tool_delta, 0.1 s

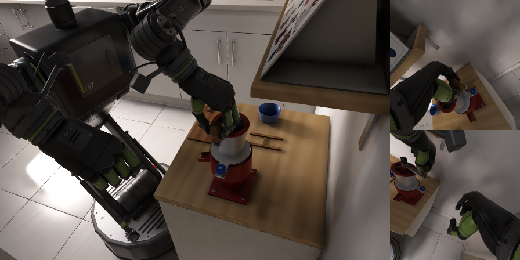R -173 364 299, 7 98 16, 93 0 -37, 14, tips 18 26 107, 17 68 108, 6 43 74, -10 40 66, -21 39 60. L 4 386 412, 3 100 3, -93 2 36, 14, tips 15 -32 124, 24 -62 125, 6 -60 125, -10 -43 56, -22 -42 51. Base. Camera 686, -7 68 73, 99 10 0

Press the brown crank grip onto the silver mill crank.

R500500500500500500501t500499500i500501500m500500499r500500500l501500500 L500498506499501496486t505465484i497520492m499516492r500500500l500500500 B500500500
